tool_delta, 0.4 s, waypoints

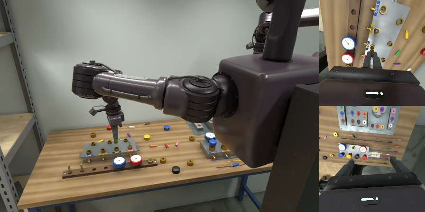R 474 329 1027, 0 100 0, 93 0 38, 110. L -201 558 862, 0 100 0, -37 0 93, 7. Base. Camera 673, 0 42 91, 100 -1 0

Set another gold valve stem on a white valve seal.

R500500500 L500501509499499499493 B500500500
